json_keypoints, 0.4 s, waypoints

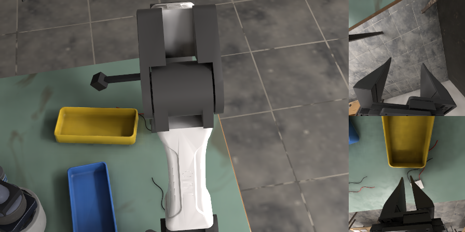R 278 -113 21, -2 1 -100, 80 60 -1, 18. L 398 296 107, -7 1 -100, -3 100 2, 75. Camera -262 -477 847, 54 32 -78, 46 -88 -4
{"right": {"points": [280.5, -113.4, 141.4, 262.8, -123.8, 21.7, 292.9, -101.3, 21.2]}, "left": {"points": [406.2, 294.8, 226.9, 396.8, 343.9, 108.0, 399.4, 249.0, 106.5]}}

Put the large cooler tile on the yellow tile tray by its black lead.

{"right": {"points": [280.7, -113.4, 132.0, 263.6, -123.7, 12.2, 294.0, -100.9, 11.9]}}
